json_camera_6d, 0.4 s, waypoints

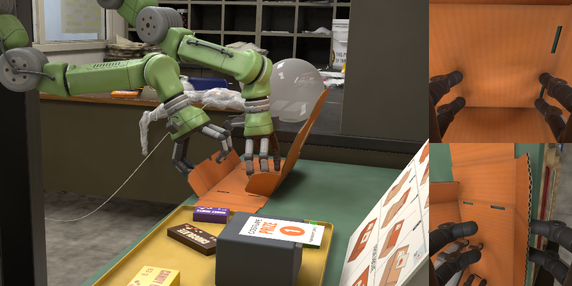R -5 57 1223, 48 88 2, -82 44 37, 51, tips 18 -32 131, 18 35 132, -18 35 132, -18 -31 131. L 124 70 1314, 13 98 15, 33 -19 93, 93, tips 19 55 147, 18 -54 147, -18 -54 146, -18 54 147. Base. Camera 369, 3 -98 -22
{"right": {"position": [-0.005, 0.057, 1.223], "rotation": [-0.317, 0.196, -0.928, -0.817, 0.440, 0.372], "gripper": 0.051, "thumb": [0.018, -0.032, 0.131], "index": [0.018, 0.035, 0.132], "middle": [-0.018, 0.035, 0.132], "ring": [-0.018, -0.031, 0.131]}, "left": {"position": [0.124, 0.070, 1.314], "rotation": [-0.936, 0.068, 0.346, 0.328, -0.187, 0.926], "gripper": 0.093, "thumb": [0.019, 0.055, 0.147], "index": [0.018, -0.054, 0.147], "middle": [-0.018, -0.054, 0.146], "ring": [-0.018, 0.054, 0.147]}, "base": [0.000, 0.000, 0.000]}

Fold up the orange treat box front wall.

{"right": {"position": [0.041, 0.053, 1.205], "rotation": [-0.318, 0.197, -0.927, -0.819, 0.435, 0.373], "gripper": 0.034, "thumb": [0.018, -0.032, 0.131], "index": [0.018, 0.028, 0.129], "middle": [-0.018, 0.028, 0.129], "ring": [-0.018, -0.032, 0.130]}, "left": {"position": [0.119, 0.085, 1.322], "rotation": [-0.936, 0.074, 0.346, 0.323, -0.220, 0.921], "gripper": 0.090, "thumb": [0.019, 0.053, 0.147], "index": [0.018, -0.053, 0.149], "middle": [-0.018, -0.055, 0.146], "ring": [-0.018, 0.054, 0.147]}, "base": [0.000, 0.000, 0.000]}
